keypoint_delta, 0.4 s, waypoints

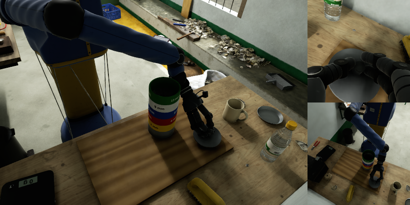R 265 688 556, 52 55 -65, -64 -25 -73, 12, tips 0 -18 176, 15 13 176, -15 21 178. Base. Camera 756, 3 69 72, 100 -4 0

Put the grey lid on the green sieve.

R497418509495497496512503513t500508497i500499500m500489496
